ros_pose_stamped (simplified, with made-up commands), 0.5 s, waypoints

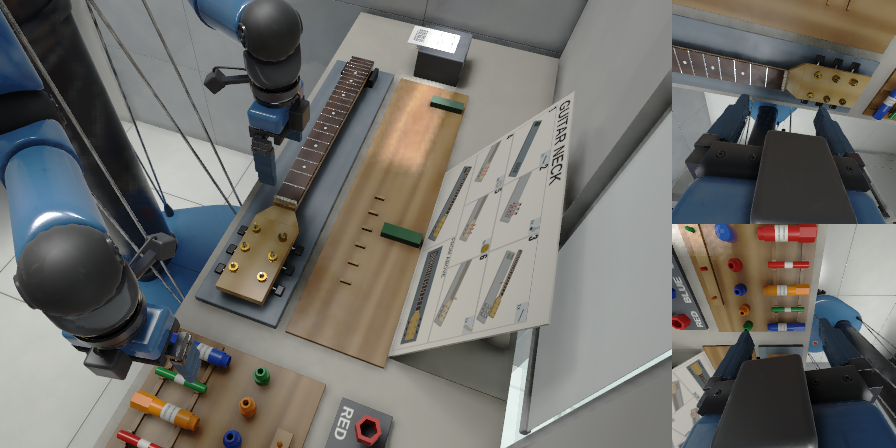R 374 -425 174, 0 0 -100, -99 -17 0, 94. L 388 -59 177, 0 0 -100, -1 -100 0, 94. Base. Camera 631 -537 742, -16 55 -82, 94 33 3
right_pose: {position: {x: 0.3741, y: -0.4246, z: 0.1739}, orientation: {x: -0.764, y: 0.645, z: 0.001, w: 0.000}}
right_gripper: {position: 0.0940}
left_pose: {position: {x: 0.3879, y: -0.0588, z: 0.1771}, orientation: {x: 1.000, y: -0.003, z: -0.001, w: 0.001}}
left_gripper: {position: 0.0938}
base: {forward: 0.0000, left: 0.0000, turn_left: 0.000}

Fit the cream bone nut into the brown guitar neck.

finished: true
